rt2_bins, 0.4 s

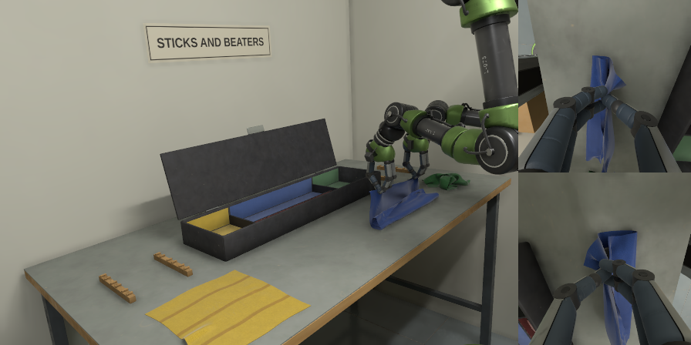R 394 -152 891, 0 0 -100, -100 1 0, 0, tips 0 1 143, 12 1 145, -12 2 145. L 369 129 917, 0 0 -100, 100 0 0, 0, tips 0 4 146, 12 -5 147, -12 -4 147. Base. Camera -282 1231 1295, 72 -66 -24, -69 -72 -8

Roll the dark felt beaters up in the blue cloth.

0 128 128 128 128 128 128 255 128 128 128 128 128 128 128 128 128 128 128 129 128 128 128 255 128 128 128 128 128 128 128 128 128 128 128 128
